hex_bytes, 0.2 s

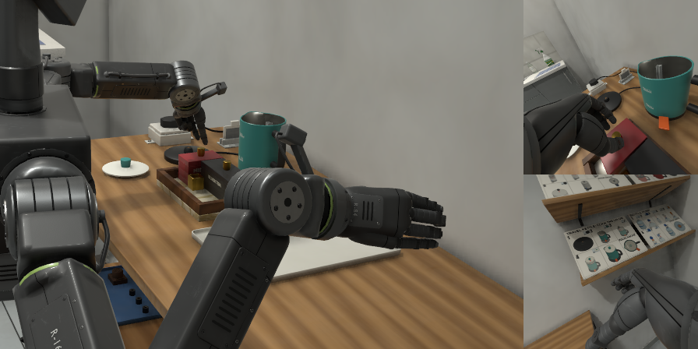R 172 375 939, 33 45 83, 94 -14 -31, 81, tips 13 -10 103, 18 89 104, 3 90 105, -11 90 102, -24 88 86. L -105 600 1907, 31 94 13, 26 5 -96, 22, tips 13 -22 105, 18 -58 105, 2 -56 103, -8 -34 55, -18 -33 50. Base. Camera 724, 2 34 94, 100 -5 0

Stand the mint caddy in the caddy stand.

80080080080080080000080080080080080080080080080080080080080080080089B8EF78477381499D9208008178068077E980680D7E980C800800800800800800800800800
